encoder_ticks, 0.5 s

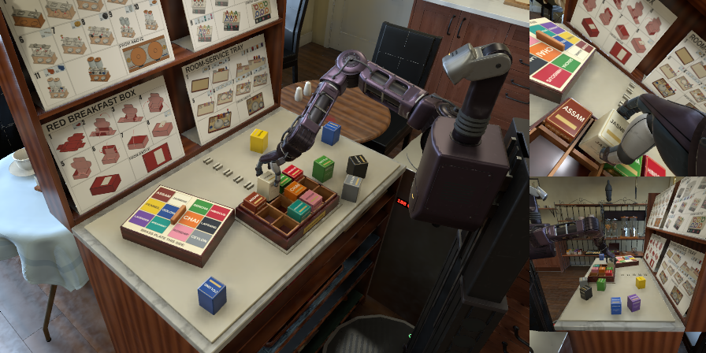R joints 105 29 -125 108 58 -66 118, 528 -92 118, -2 12 -99, 91 -42 -7, 47, tips 13 9 104, 20 68 105, 5 68 105, -8 36 47, -18 35 43. Torso joints 738. Base. Camera 277 918 994, 19 -74 -64, -96 -28 3
3244,2383,630,3282,2703,1297,3389,47,13,9,104,20,68,105,5,68,105,-8,36,47,-18,35,43,738,0,0,2048

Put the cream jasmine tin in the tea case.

3203,2303,592,3247,2662,1254,3438,32,14,31,101,19,56,104,5,58,102,-8,35,47,-18,35,43,739,0,0,2048
